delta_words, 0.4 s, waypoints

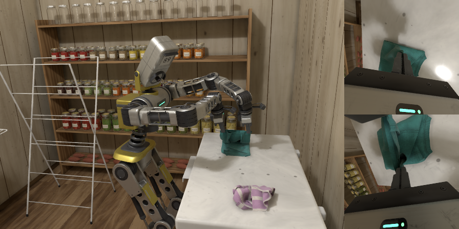R 249 565 1498, 26 92 28, -20 34 -92, 2. L 379 565 1468, 20 94 29, -21 33 -92, 4. Base. Camera 1535, -1 30 95, 100 4 0

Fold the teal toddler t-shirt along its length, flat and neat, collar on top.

R left 1 down 8 near 6 tipaway 0 open 3 L left 2 down 8 near 5 tipnear 1 open 1 B500500500
